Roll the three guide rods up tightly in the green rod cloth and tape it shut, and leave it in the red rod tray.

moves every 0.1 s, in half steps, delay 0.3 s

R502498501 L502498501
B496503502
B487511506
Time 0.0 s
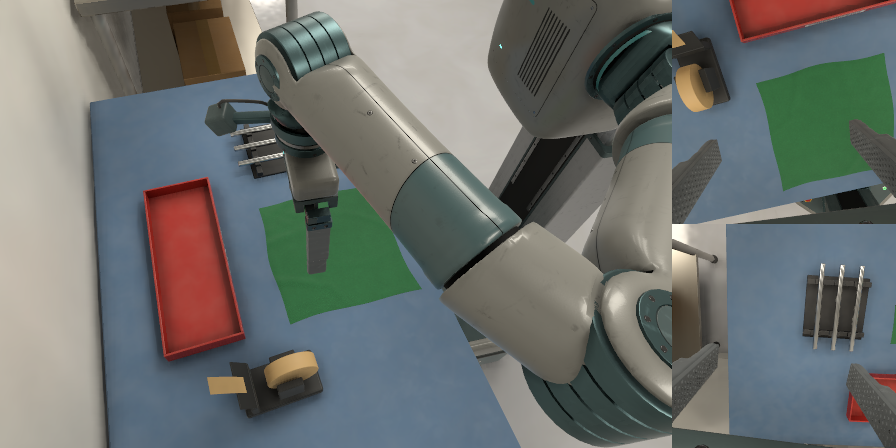C557 R461608450500600500523500403128e500554525 L497631333500600500477500597128e556575272

B474521512
B463530516
B457535519
B457535519
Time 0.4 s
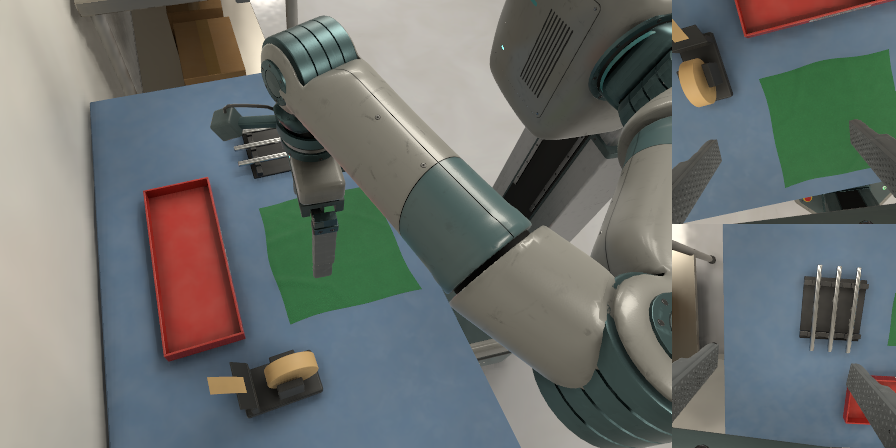C557 R465609446501600500524499403128e504554520 L503632329501600500476501597128e564575268

B462531518
R492506506 B472523513
B485512507
hold
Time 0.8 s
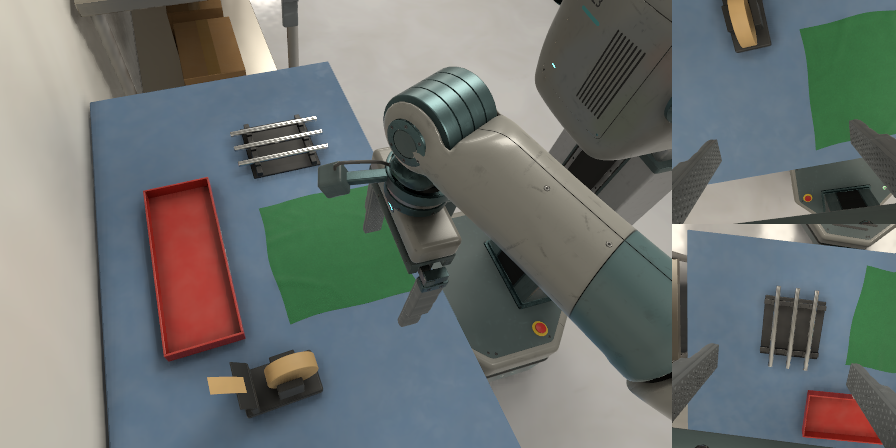C557 R487607426500600500530501405128e519554504 L531631312500600501470499595128e592575256

hold
hold
hold
hold
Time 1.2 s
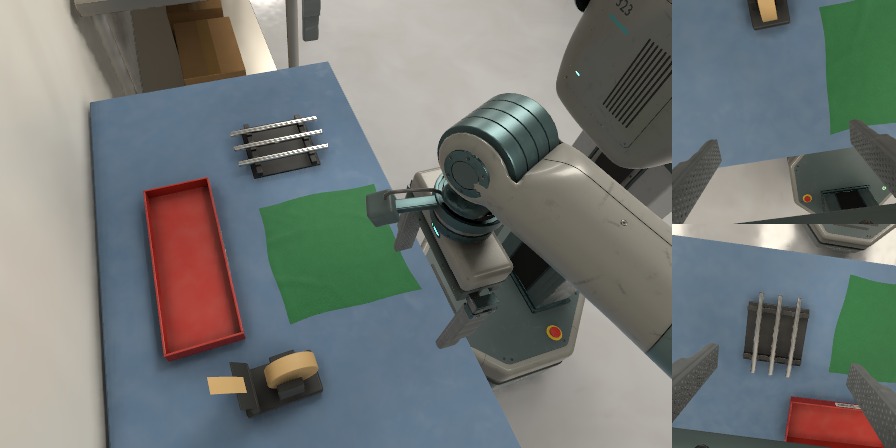C557 R489608423500600500531500405128e522555501 L535631310500600500469500595128e598575254

hold
hold
hold
hold
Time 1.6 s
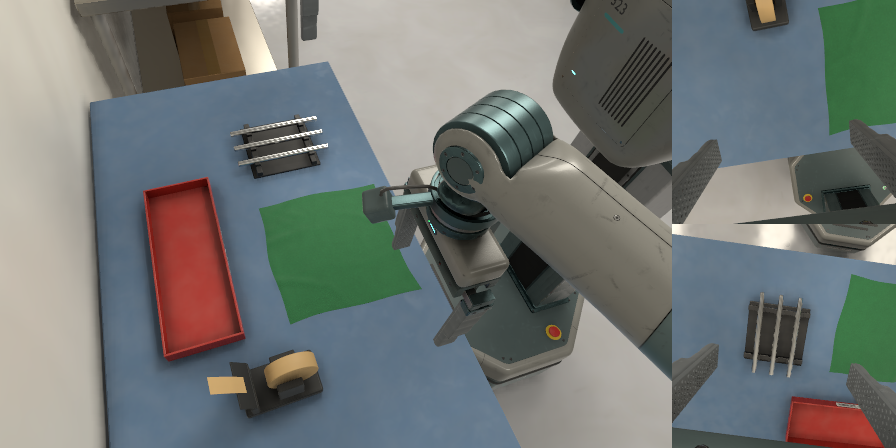C557 R490608423500600500531500405128e522554501 L536631310500600500469500595128e599575254

hold
hold
R504518499500500500460 L508502501500484500460
R503544497500500500460 L514508503500466500460
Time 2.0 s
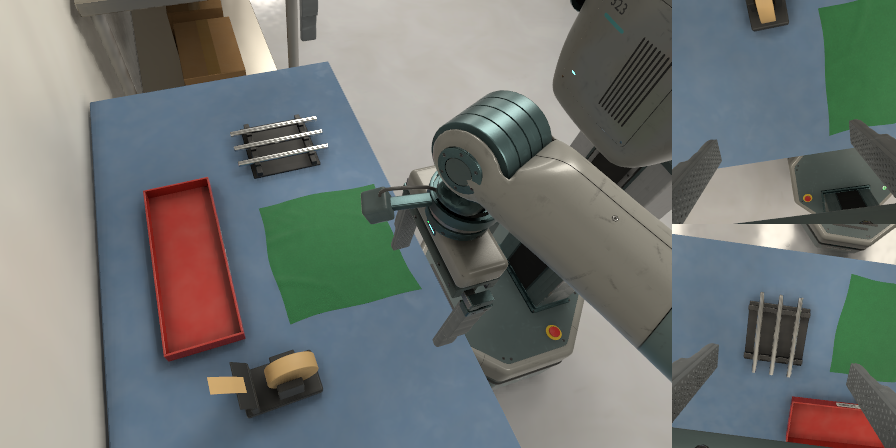C557 R490608423500600500531500405128e522554501 L535631310500600500469500595128e598575254

R504584495500500500460 L520516505500446500460
R504614495500500500460 L525520506500434500460
R506636494500498500460e482562504 L529522508500426500460
R508646494499498502483e482568504 L529522508500424500475
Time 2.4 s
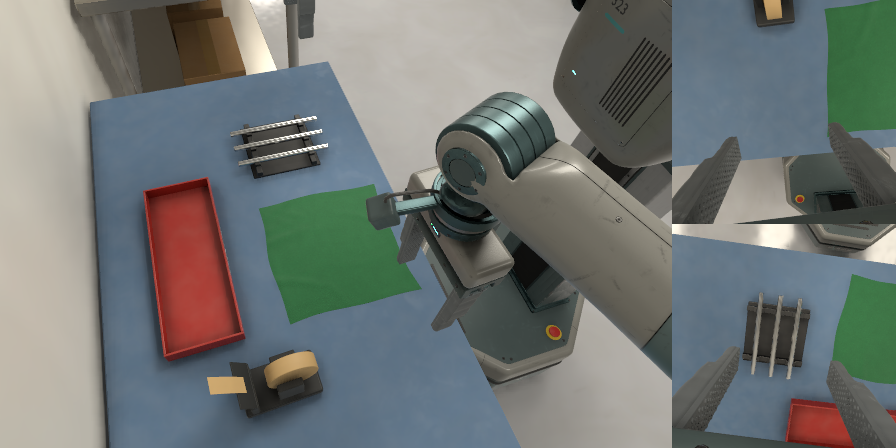C557 R490614423500600500531500405074e521557501 L537632310500600500456500590078e599575253

R508646494e482564498 L532522506500424500500
R506642494e482570498 L530522506500422500500
R506638496e483566494 L532522506500422500500
R505630497 L530522506500422500500
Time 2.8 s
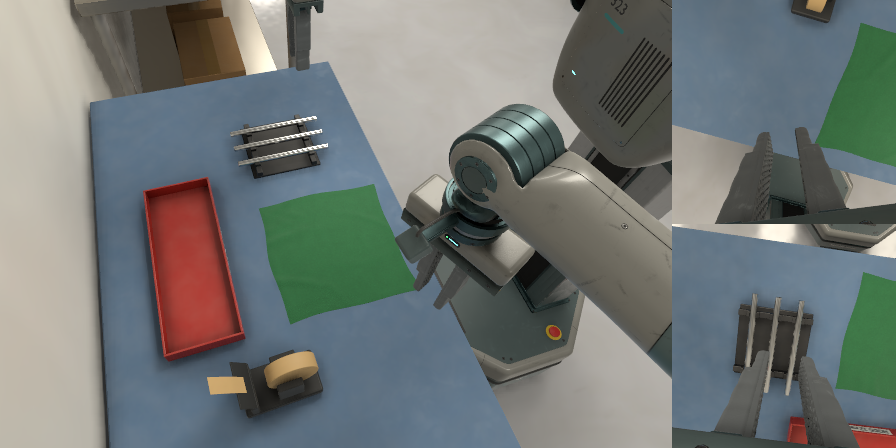C557 R491636422500600500531500405030e518567502 L541636311500600500424500565024e602576252

R504608499 L529522508500422500500
R502580501 L529522508500422500500e513502492
R502548501 L530522506500422500500e513500494
L530520506500424500500
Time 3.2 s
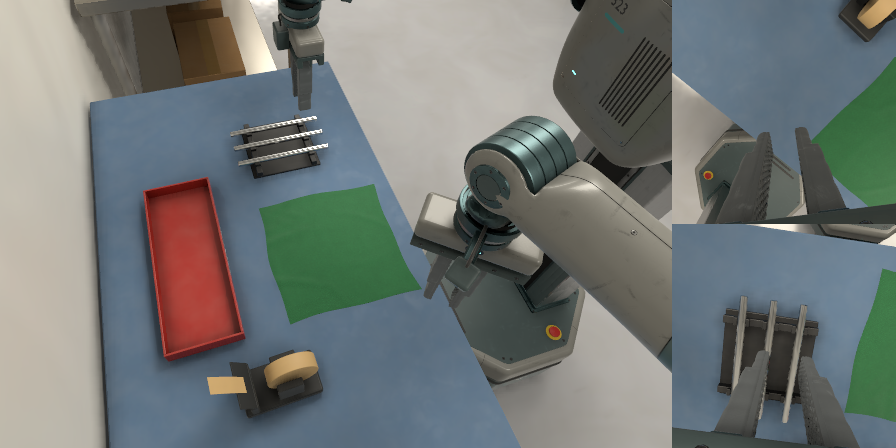C557 R491658421500600500532500405030e516577501 L545640312500600500404500526024e604577251

R502506501 L528518505500432500500
L523516506500444500500
L516510503500464500500
hold
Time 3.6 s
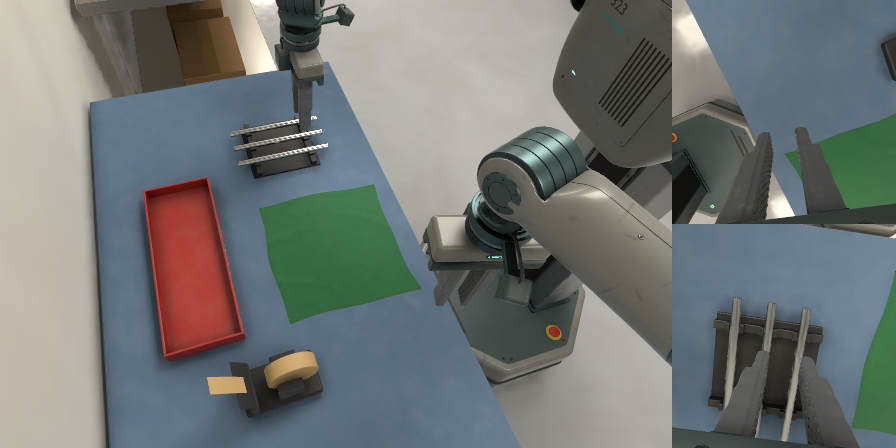C557 R491664421500600500532500405030e516581501 L550644313500600500401500485024e606577250

hold
hold
hold
hold
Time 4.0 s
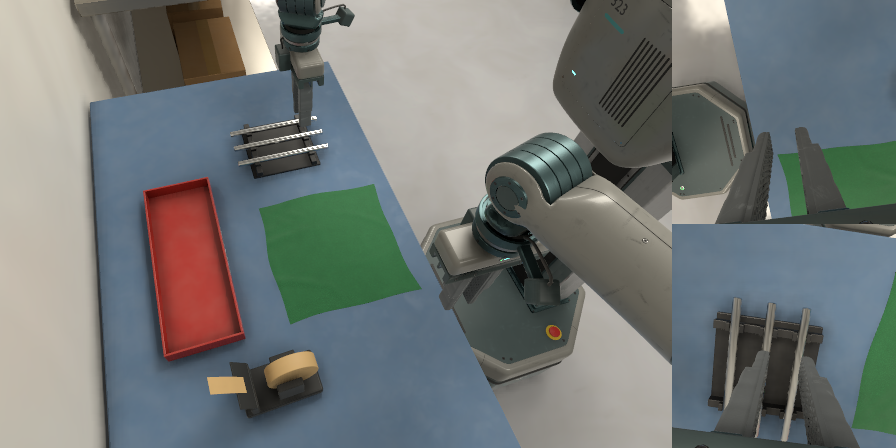C557 R491664421500600500532500405030e516581501 L551645313500600500405500469024e607578249

hold
hold
R504496501 L504496501
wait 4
R491512490500500500497
R479528480
R465550465
R457564458
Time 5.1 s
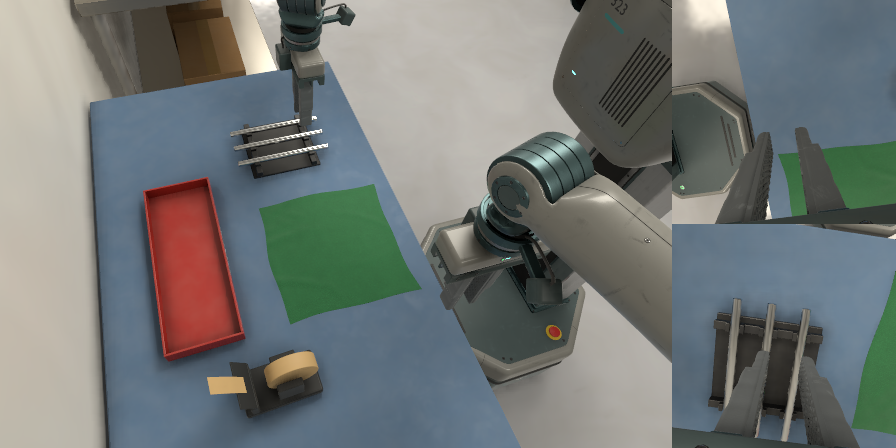C557 R491664421500600500532500405030e516581501 L552645313500600500405500469024e607577249

R458566456
R463564464e479534442
R476556477
R489552488
